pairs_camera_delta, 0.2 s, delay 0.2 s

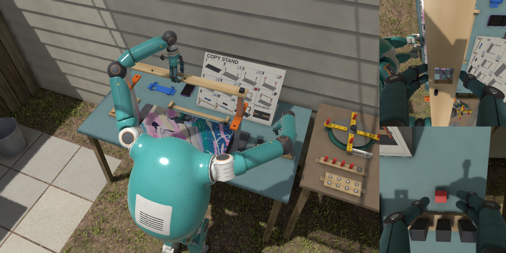R 576 51 2002, 12 46 88, 94 22 -25, 51, tips 0 -35 146, 12 34 147, -12 34 146. L -56 -268 1735, 17 68 71, 40 -71 58, 56, tips 0 39 145, 12 -34 146, -12 -34 146. Base. Camera 2346, -4 -66 -75

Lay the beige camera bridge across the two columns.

R: position x=+0 y=-1 z=+0 grip=+1 thumb thumb_x=+0 thumb_y=+0 thumb_z=+0 index index_x=+0 index_y=+0 index_z=+0 middle middle_x=+0 middle_y=+0 middle_z=+0 | L: position x=+0 y=+1 z=+1 rotation rx=+0.1 ry=-0.1 rz=+0.1 grip=+22 thumb thumb_x=+0 thumb_y=+8 thumb_z=+0 index index_x=+0 index_y=-13 index_z=+0 middle middle_x=+0 middle_y=-13 middle_z=+0 | base forward=+0 left=+0 turn_left=+0.0
